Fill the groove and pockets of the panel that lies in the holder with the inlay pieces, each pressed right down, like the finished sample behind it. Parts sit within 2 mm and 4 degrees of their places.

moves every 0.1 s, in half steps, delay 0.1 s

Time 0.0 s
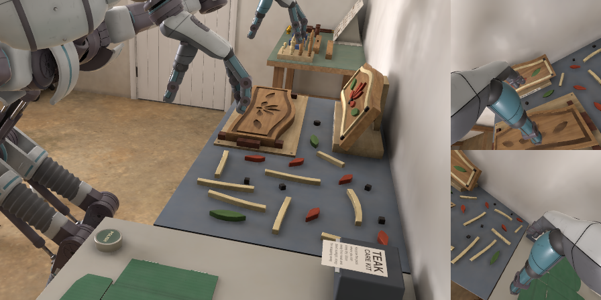C526 R492579461501600500599499488119t521486652i530630654m506630655e365554415 L538574593500600500401500513119t522514652i530370654m506370654e486562701

hold
Ri499500500m500498500
Ri497500500m500476498
Ri494500500m501446482
Ri493500499m502432454
Rm502450448
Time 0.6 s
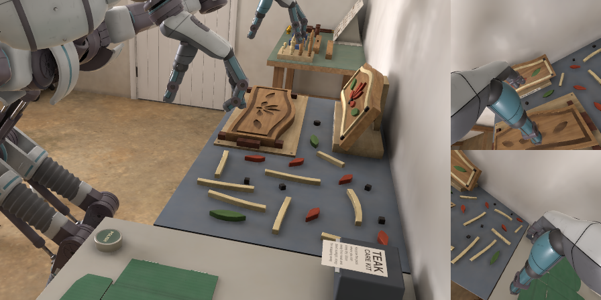C526 R492579461501600500599499488103t521486652i526629653m506591646e365554415 L538574593500600500401500513119t522514652i530370654m506370654e486562701

Rm502477461
hold
Rm501498492
Rm500500494
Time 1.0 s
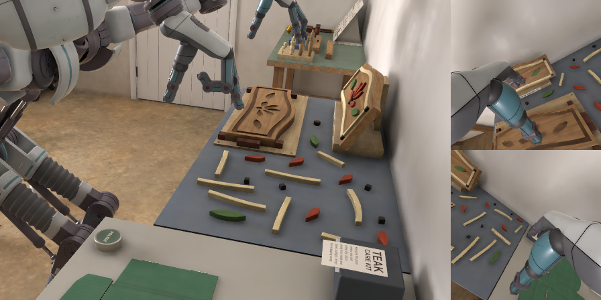C526 R492579461501600500599499488083t521486652i522625654m508555598e365554415 L538574593500600500401500513119t522514652i530370654m506370654e486562701

hold
R500502497m500500498
R499502494
R498504493
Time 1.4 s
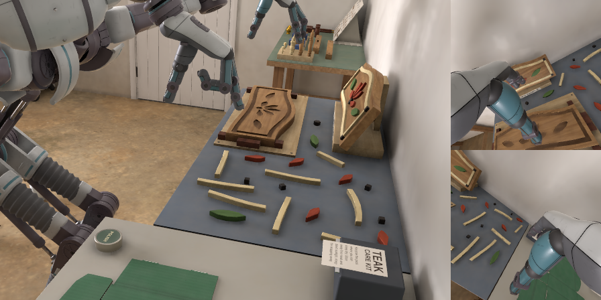C526 R492579461501600500599499488083t521486652i522625654m508555593e365554415 L538574593500600500401500513119t522514652i530370654m506370654e486562701

R498506490503500500500e493514496
R496508486503502500500e493516496
R496510483503502500500e494522495
R496514483e492526494
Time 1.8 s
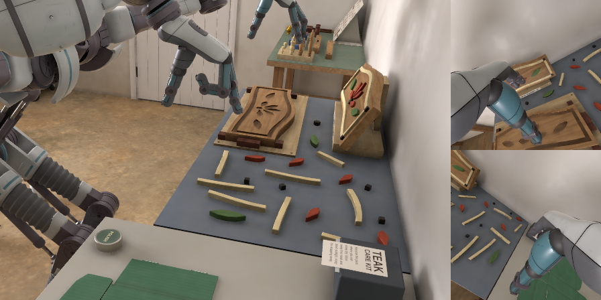C526 R492580458501600501599499487083t521486652i522625654m509554593e364557414 L538574593500600500401500513119t522514652i530370654m506370654e486562701

R497516482503500500500e495530493
R498518483503500500500e495530493
R500520482503500500500e498534493
R500522484503500500500e501538493
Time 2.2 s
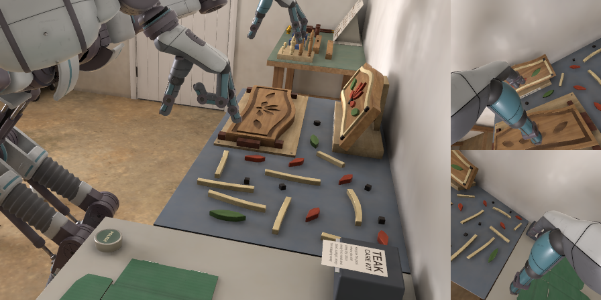C526 R491584454502600504599499487083t521486652i522625654m509554593e363564413 L538574593500600500401500513119t522514652i530370654m506370654e486562701

R503524487503498500500e504542493
R506526489503496500500e505538494
R506526492504496501500e508540494
R508526496504496501500e514546493
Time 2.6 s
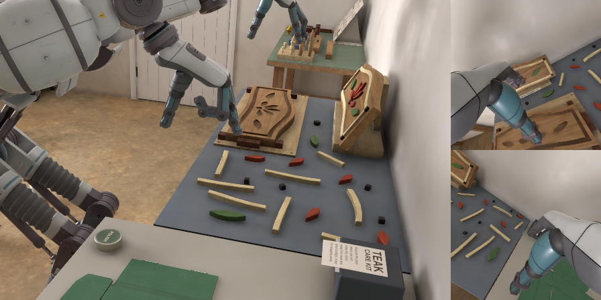C526 R492589452502600506599499489083t521486652i522625654m509554593e364573411 L538574593500600500401500513119t522514652i530370654m506370654e486562701

R512528502503494500500e518546494
R516530506503494500500e521544497
R518528510503494500500e525544495
R521528515503492500500e531542497 Le497496500
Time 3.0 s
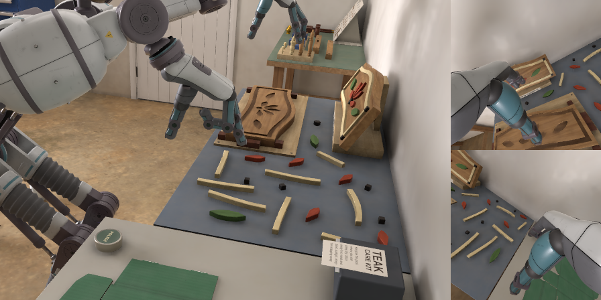C526 R495595452501600510600499492083t521486652i522625654m509554593e368583410 L538574593500600500401500513119t522514652i530370654m506370654e486562701

R525524520501490498500e538538498
R527522524500488500500e542536499
R528520528500488500500e544534500
R529516531500488500500e543524501
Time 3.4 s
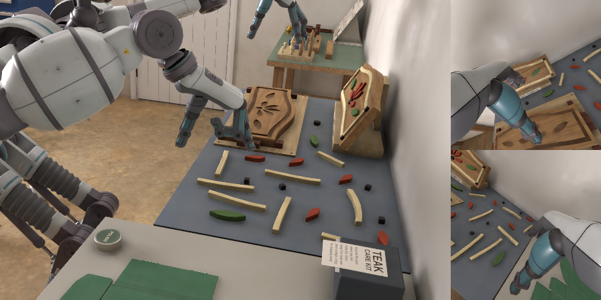C526 R500600457501599511600499500083t521486652i522625654m509554593e375591410 L538574593500600500401500513119t522514652i530370654m506370654e486562701

R527516533497488500500e543524501
R527512533496488499500e546518504
R528510536497488500500e546514504
R528506536497488500500e543508504
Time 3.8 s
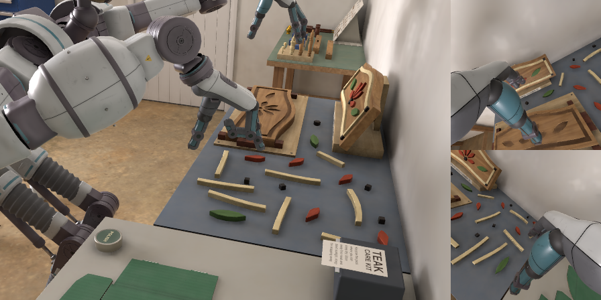C526 R506603464500600509600499509083t521486652i522625654m509554593e385597410 L538574593500600500401500513119t522514652i530370654m506370654e486562701

R525506536496488499500e540510505
R523504535496490499500e537504505
R522502533496490499500e539502506
R520500532496490499500e536498506
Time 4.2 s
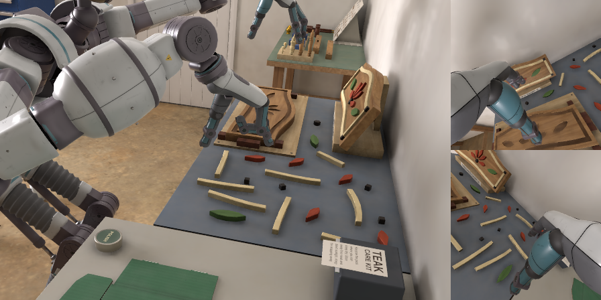C526 R511604472499600506598500518083t521486652i522625654m509554593e395598411 L538574593500600500401500513119t522514652i530370654m506370654e486562701

R517502530496492499500e533498507
R515500525496492499500e525496505
R513500521496494499500e526496506
R510496516496496499500e522498505
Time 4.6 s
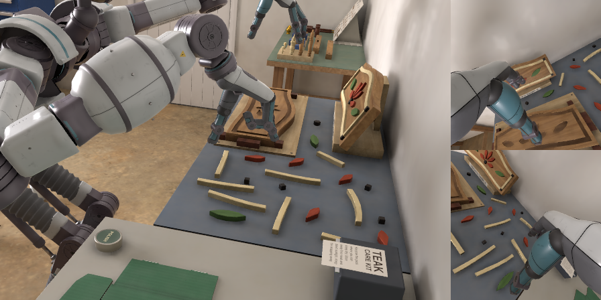C526 R515604478500600502597500524083t521486652i522625654m509554593e402598413 L538574593500600500401500513119t522514652i530370654m506370654e486562701

R507500514497496500500e517498504
R507498511498496499500e509494502
R503500505
R500498503
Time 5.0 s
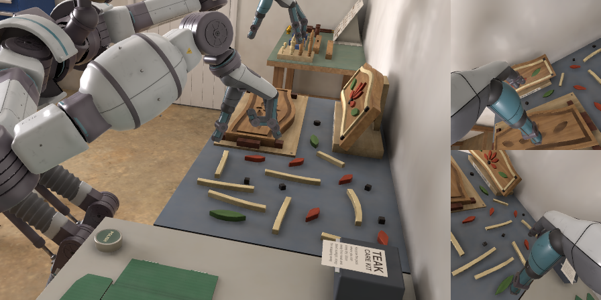C526 R517604480500600500596500527083t521486652i522625654m509554593e406597414 L538574593500600500401500513119t522514652i530370654m506370654e486562701

hold
hold
R506506502t500501500i499499500 Lt500499500i500501500m500501500
R514514509t500504501i499495500 Lt500496501i500504501m500504500
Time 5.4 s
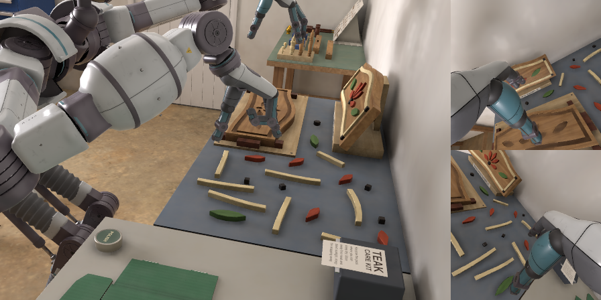C526 R517604480500600500596500527083t521486652i522625654m509554593e406597414 L538574593500600500401500513119t522514652i530370654m506370654e486562701

R523528519t500507501i500493500 Lt500493501i500507501m500508500
R532540527t500509501i500493499 Lt500491501i500509501m500510500
R538548529500500497500t500511501i500494499 Lt500490500i500510500m500511500
R541550531t500511500i500493499 Lt500489500i500510500m500511500
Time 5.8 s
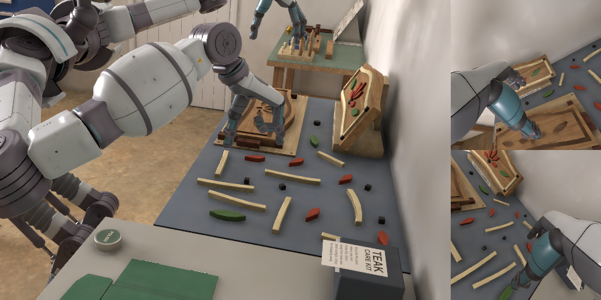C526 R522611485500600500596500527069t522495653i522615655m509554593e411600415 L538574593500600500401500513106t522505653i530380655m506379654e486562701

R542550534500500497500t500511500i500492500 Lt500489500i500510500m500511500
R542552534501500496500t500511500i500490496 Lt500489500i500511500m500511500
R542554534t500509498i501489491 Lt500489500i500511500m500511500
R540554533t501510492i502490486e531520515 Lt500488500i500510500m500511500
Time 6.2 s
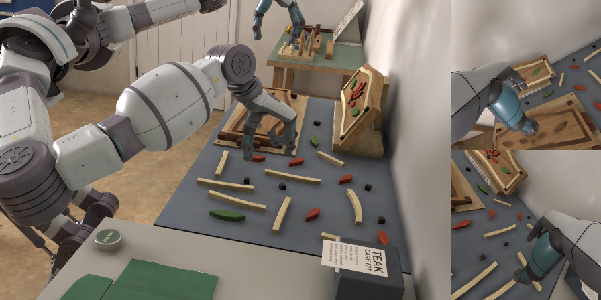C526 R531622492502600501596498527051t522508653i522603653m509554593e419606419 L538574593500600500401500513079t522492653i530393655m506392654e486562701

R538556529500500497500t502511486i503491484e529520516 Lt500489500i500510500m500511500
R535558526t502511482i502491489 Lt500490500i500511500m500511500
R525560520501500496500i501490495 Lt500491500i500511500m500512500
R514556511t500507493i501490499 Lt500491500i500511500m500512500
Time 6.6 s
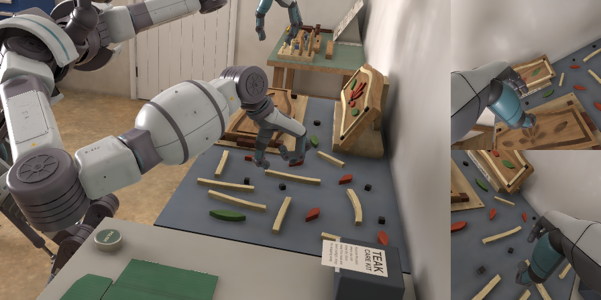C526 R539635499503600501596497527030t524522638i525591636m509554593e425611423 L538574593500600500401500513053t522479653i530406655m506406654e486562701

R505544504t500508498i501495500 Lt500491500i500511500m500511500
R502528501t500510500i501495500 Lt500491500i500506500m500505500
R500514500t500507500 Lt500501500m500501500
Rt500502500i500498500 Lt500492498i500508498m500504499
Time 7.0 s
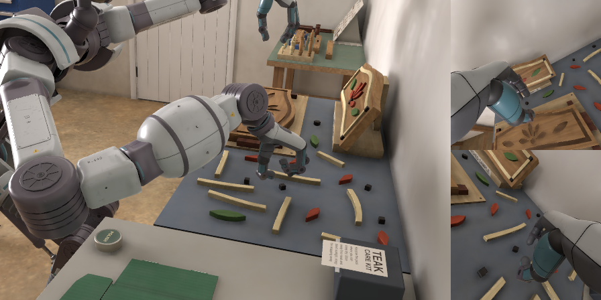C526 R541643500504600501596496527016t524532634i526582635m509554593e425615423 L538574593500600500401500513031t522469653i530417655m506418655e486562701

Rt500501500 Lt499500500i500502500m500501500
Rt500501500 Lt500496500m500501500
R500502503t500499499i500499499 Lt500498500i500501500m500501500
R509512518t500500499i500500499 Lt500500501i500499500m500499500
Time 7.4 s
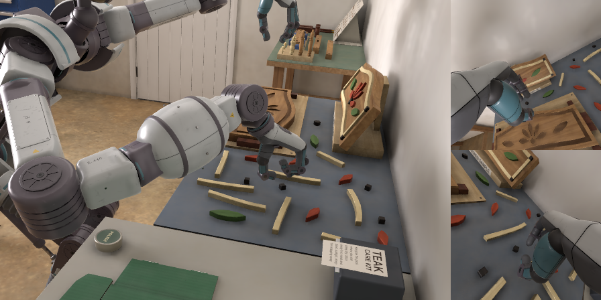C526 R541643500505600501596495527013t524534634i526581635m509554593e425616423 L538574593500600500401500513027t521467653i530420655m506419654e486562701

R517526532500500497500t500501499i500499499 Lt500499500i500500499m500501500
R514536527t500503499i500497499m500500497 Li500498500m500499500
R507538514t500502501i500498501m499500500 Lt500499500
R500530503t500501500i500500501m500500501
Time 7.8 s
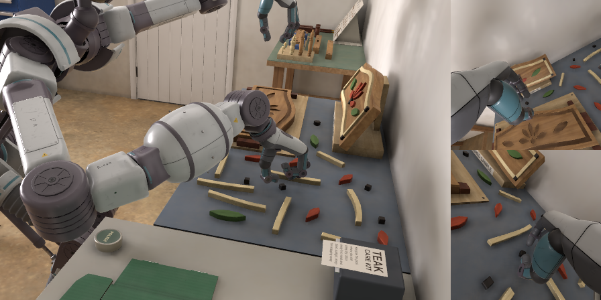C526 R543649505505600501596495527011t524535632i526579634m509554592e428619426 L538574593500600500401499513026t522466653i530420654m506419654e486562701

R500522500t500502500i500499500m500500499
R500512500t500502500i500500501m500500501
Rt500501500i500498500m500500499
Ri500501500m500500501
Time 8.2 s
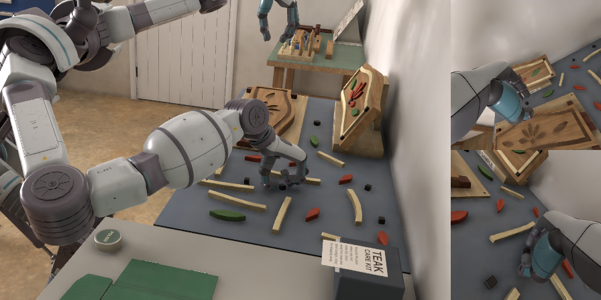C526 R543653505506600501596494527009t524537633i526579635m508554592e427621426 L538574593500600500401500513026t522465653i530419654m506419654e486562701

Rt500503500i500497500
Rt500504500i501495500m500500501
hold
Rt500503500i501495500
Rt500503500i500495500
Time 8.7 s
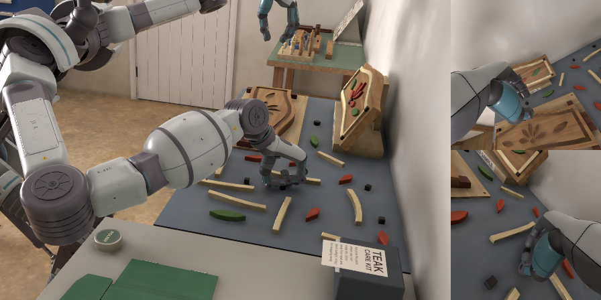C526 R543653505506600501596494527004t524540633i527574636m508554593e427621426 L538574593500600500401500513026t522465653i530419654m506419654e486562701

Ri500495500
Rt500499499i500499499
Rt500501499i500498498m500500497
Rm500499496
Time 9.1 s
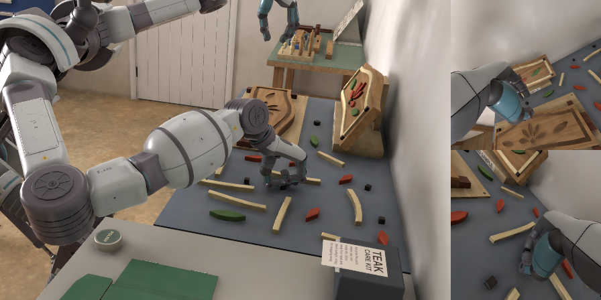C526 R543653505506600501596494527001t524541633i527571636m508554593e427621426 L538574593500600500401500513026t522465653i530419654m506419654e486562701

Rt501504499i501497499
Rm500500496
Rm500500496
Rt500503499i500497499m500500496
